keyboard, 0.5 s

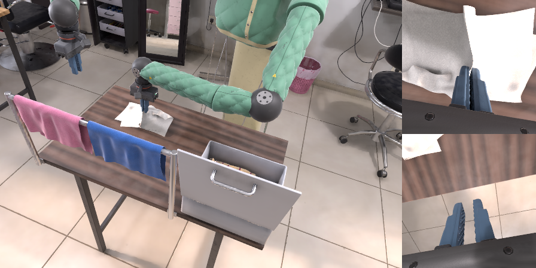R -403 620 945, 0 100 0, -35 0 -94, 14. L -169 840 1008, 0 100 0, -94 0 35, 2. Camera 1653, 7 69 72, 100 -10 0

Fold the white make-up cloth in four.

L> f31 z2
